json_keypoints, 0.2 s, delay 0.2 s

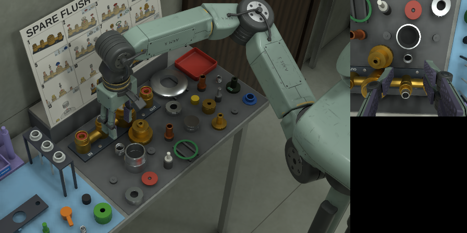R 642 239 126, 1 0 -100, -7 100 0, 51. Camera -94 815 1246, 45 -47 -76, -70 -72 4
{"arm": {"points": [640.7, 238.7, 245.5, 644.1, 203.4, 125.5, 639.4, 274.1, 125.5]}}

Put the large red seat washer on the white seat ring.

{"arm": {"points": [548.0, 242.2, 207.5, 552.8, 206.5, 87.7, 543.7, 276.9, 87.4]}}
